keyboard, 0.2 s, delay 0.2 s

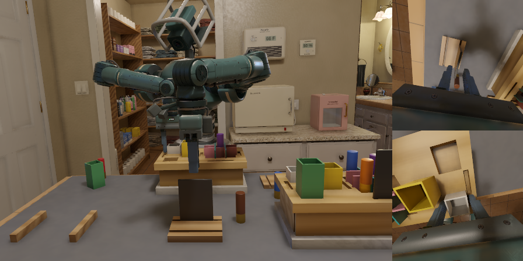R -86 242 970, 0 100 1, -100 -1 6, 54. L -13 202 641, 0 100 1, 7 -1 100, 26. Base. Camera 365, -1 18 98, 100 4 0

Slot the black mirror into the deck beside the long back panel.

L> f17
